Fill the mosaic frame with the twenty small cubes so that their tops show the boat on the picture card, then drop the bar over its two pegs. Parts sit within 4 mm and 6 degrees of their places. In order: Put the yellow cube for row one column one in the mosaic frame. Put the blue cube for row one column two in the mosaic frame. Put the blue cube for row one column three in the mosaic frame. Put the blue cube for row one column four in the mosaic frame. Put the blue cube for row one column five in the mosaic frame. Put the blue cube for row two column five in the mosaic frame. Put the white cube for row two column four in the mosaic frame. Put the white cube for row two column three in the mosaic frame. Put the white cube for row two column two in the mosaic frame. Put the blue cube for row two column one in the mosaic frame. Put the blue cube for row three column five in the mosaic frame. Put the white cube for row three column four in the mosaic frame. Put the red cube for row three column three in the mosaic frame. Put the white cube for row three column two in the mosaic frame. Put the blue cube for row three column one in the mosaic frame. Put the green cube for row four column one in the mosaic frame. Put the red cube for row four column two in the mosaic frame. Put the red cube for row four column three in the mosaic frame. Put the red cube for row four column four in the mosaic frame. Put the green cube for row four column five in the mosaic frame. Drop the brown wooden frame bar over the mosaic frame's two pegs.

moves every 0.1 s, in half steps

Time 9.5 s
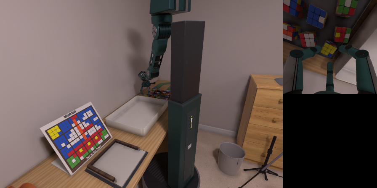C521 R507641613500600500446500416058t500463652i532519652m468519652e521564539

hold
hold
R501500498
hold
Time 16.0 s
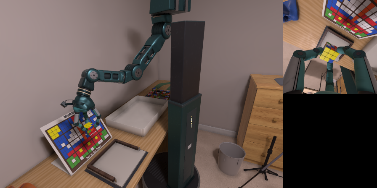C521 R429590398500600500551500586044t500471652i527515652m473515652e486542458

R500502500i483494494m516493494
R500508500i483494494m516493494e500506500
R500516500i483494494m516493494e500518500
R500528500i483494494m516493494e500530500
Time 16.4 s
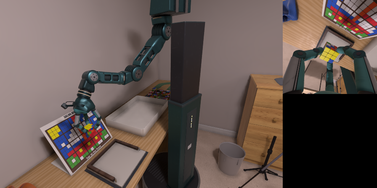C521 R429593398500600500551500586044t500471652i527515652m473515652e486543458

R500540500i483494494m517493494e500540500
R500548500i483494494m517493494e502544501
R500552500i483494494m517493494e502544501
R500546500i483494494m517493494e502542501
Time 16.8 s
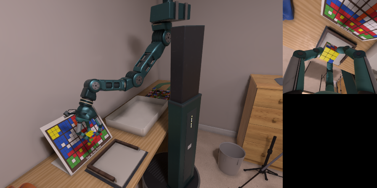C521 R429604398500600500551500586044t500471652i527515652m473515652e486552458

R502542501i483494494m517493494e500542500
R501540503i483494494m517493494e500542500
R499540502i483494494m517494494e500540500
R500538500i483494494m517494494e500540500
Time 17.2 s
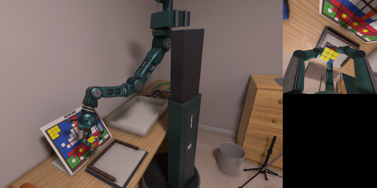C521 R429613398500600500551500586044t500471652i527515652m473515652e487562458

R500538500i483494494m517494494e500540500
R500538500i483494494m517494494e500540500
R500540500i483494494m517494494e500540500
R500538500i483494494m517494494e500540500
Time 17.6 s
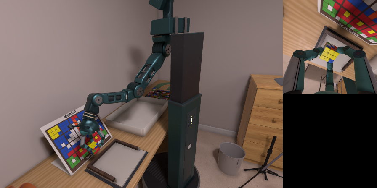C521 R429622398500600500551500586044t500471652i527515652m473515652e487570458

R500536500i483494494m517494494e500540500
R500538500i483494494m517494494e500540500
R500540500i483494494m517494494e500540500
R500536500i483494494m517494494e500540500
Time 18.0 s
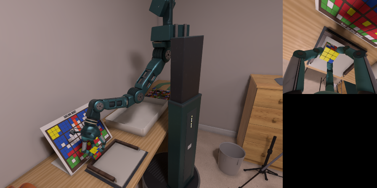C521 R429630398500600500551500586044t500471652i527515652m473515652e486579458

R502528501i483494494m517494494e500540500
R500516500i483494494m517494494e500526500
Ri483495494m517494494
Ri483495494m517494494
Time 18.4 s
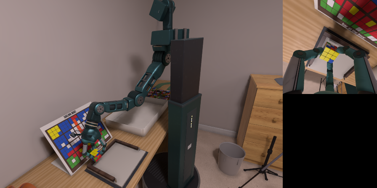C521 R429633398500600500551500586044t500471652i527515652m473515652e486585458

Ri483495494m517494494
Ri483495494m517494494
Rt500510497i483495494m517494494
R499502502i483495494m517494494
R496506505i483495494m517494494
R494514505500498500500i483495494m517494494
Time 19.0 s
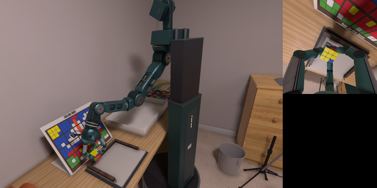C521 R429634399500600500551500586044t500471652i527515652m473515652e486585458

R499530502i483495493m517494493
R503540499i483495493m517494493
R503544497i483495494m517494494
R497534495i483495494m517494494
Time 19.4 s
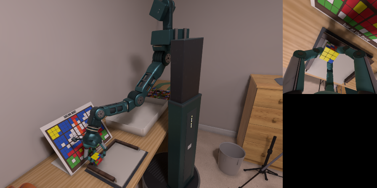C521 R429642399500600500550500586044t500471652i527515652m473515651e486585458

R493524496i483495494m517494494
R492516498t500506498i489497497m511496497
R496510499t500501500i498499500m502499500
R498504499t500499500i501500500m499500500
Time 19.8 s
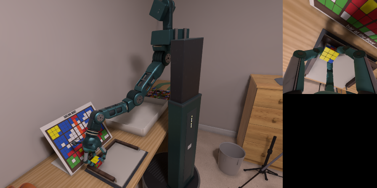C521 R428646398500600500550500586045t500471652i527516652m473516652e485583458

Rt500498500i501501500m499500500
Rt500498500i501501500m499501500
Rt500497500i502501500m498501500
hold
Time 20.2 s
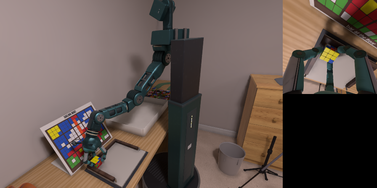C521 R428646398500600500550500587050t500468652i529517652m471517652e485583458

hold
hold
Rt500498500
R500492500i501500500
R501470503t500498500m499500500
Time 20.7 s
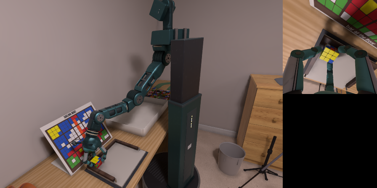C521 R428645398500600500550500587053t500465652i530517652m470518652e485583458

R503448509498500499500t500498500i502501500m498501500
R509438530494498498500
R517438558491496495500
R527440586487494494500
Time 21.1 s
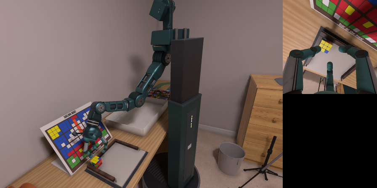C521 R430633404501600496549503587057t500463652i532518652m468519652e487590463

R533440607483492493500
R536438618482490492500
R536442625482488492500
R535464628481488494500
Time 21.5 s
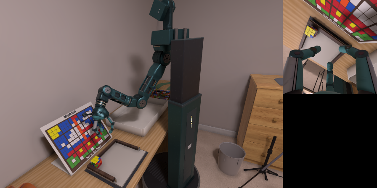C521 R438619428505598482543514589057t500463652i532518652m468519652e491601480

R531486627482486498500
R527496628484484503500
R522496629486482510500
R512496629491480520500
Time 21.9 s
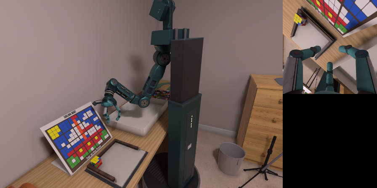C521 R444617456504595470532527591057t500463652i532519652m468519652e498608497

R498496625497476530500
R479494613508470547500
R464492594519468559500
R453490569529470562500
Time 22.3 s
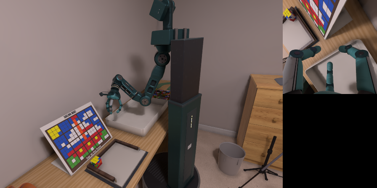C521 R439615480478594473502528596057t500463652i532519652m468519652e502610507

R448490546538472560500
R444490531545474556500
R445488522550476554500
R445486520555480551500
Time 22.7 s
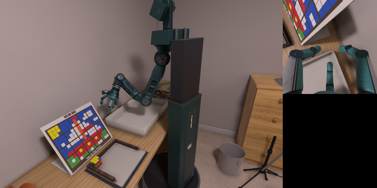C521 R427613489442582494478492597058t500463652i532519652m468519652e503610506

R448488519558482548500
R452488520562486543500
R455488524566488538500
R461488530570492530500
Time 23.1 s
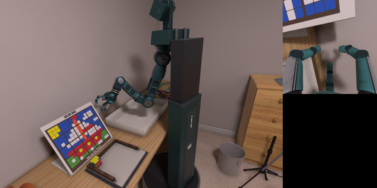C521 R415609494419556518478442579058t500463652i532519652m468519652e507611501

R470490541574494525500
R483492555575498515500
R495492570576502505500
R510492587576506492500
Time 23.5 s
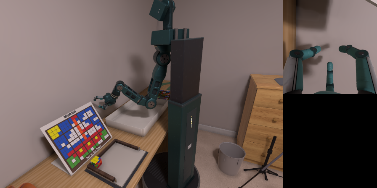C521 R411606507413529540485407534058t500463652i532519652m468519652e511613499

R528494603571510482500
R542496612559512472500
R551498617551512466500
R558498617541512463500
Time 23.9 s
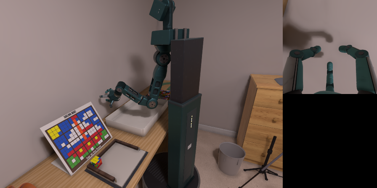C521 R419605530421522557467406491058t500463652i532519652m468519652e513613501

R563500614534512460500
R568502611528512458500
R568500610522510457500
R568500610518508457500
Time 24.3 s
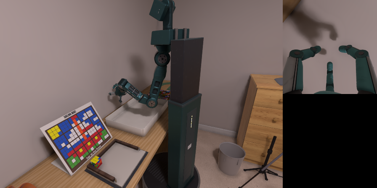C521 R433605554433531567440424475058t500463652i532519652m468519652e514614505

R570502610516508457500
R571502606514508456500
R573502607510508455500
R573502607508506454500
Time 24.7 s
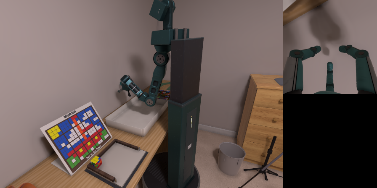C521 R449606578448544573418451471058t500463652i532519652m468519652e513613512

R574500605506504454500
R574502603506504454500
R576502606504504455500
R576502606502504454500
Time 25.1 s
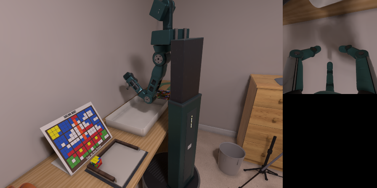C521 R466607600467556576406484471058t500463652i532519652m468519652e511611520

R576500604500502454500
R576500604497500455500
R576500604495500456500
R579500602495500455500
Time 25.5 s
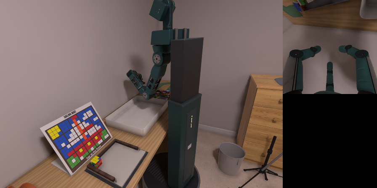C521 R483607623488565575406516471058t500463652i532519652m468519652e510607532

R579500602494500454500
R579500602491498455500
R579500602489496457500
R581498603486496458500
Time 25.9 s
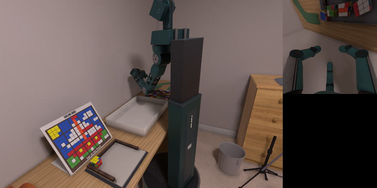C521 R501608644511571570417545467058t500463652i532519652m468519652e511601546

R581498603484494459500
R581498601481492460500
R582498599479490462500
R579496590475488467500
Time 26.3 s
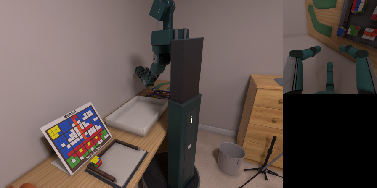C521 R519607666530575559436562455058t500463652i532519652m468519652e513588563

R573496582470486474500
R564498569465480485500
R557500552459472498500
R547500536459472504500
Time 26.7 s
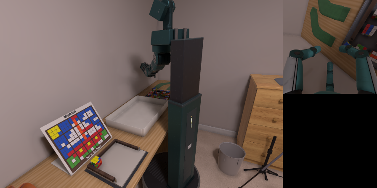C521 R534608680533584543453554430058t500463652i532519652m468519652e520569578

R528498519475482505500
R508498507
hold
hold
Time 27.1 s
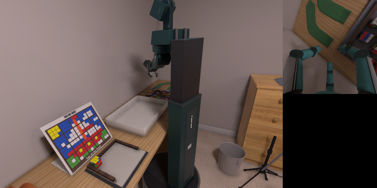C521 R537607682528589536458545421058t500463652i532519652m468519652e523561582

hold
R501502498497498503500
R503506490484488516500
R504508482472476529500
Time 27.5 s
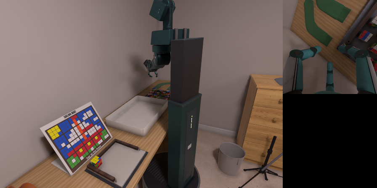C521 R537608681522592532459539418058t500463652i532519652m468519652e525561582

R500508475470470535500
R494506471476474536500
R492504479485482529500
R495502488493490515500
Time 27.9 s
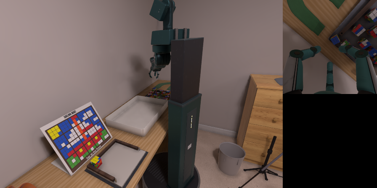C521 R536610676495598517469515406058t500463652i532519652m468519652e534561583

R495500494496496505500
hold
hold
hold
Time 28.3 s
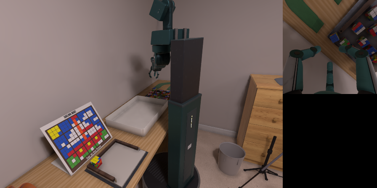C521 R535610675492599515470512405058t500463652i532519652m468519652e535561583

hold
R500506500e502506501
R500518500e502518501
R500532500e502534501
R500544500e500544500
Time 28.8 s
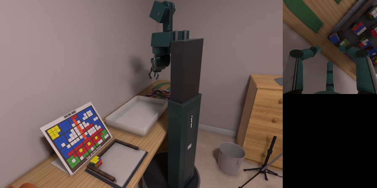C521 R535614675492599515470512405058t500463652i532519652m468519652e535565583

R500554500e500546500
R500552500e500542500
R500544500e500540500
R500538500e500540500
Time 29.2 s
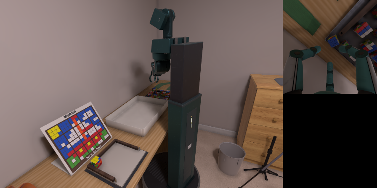C521 R535624675492599515470512405058t500463652i532519652m468519652e535574583

R500540500e500540500
R500540500e500540500
R500538500e500540500
R500538500e500540500
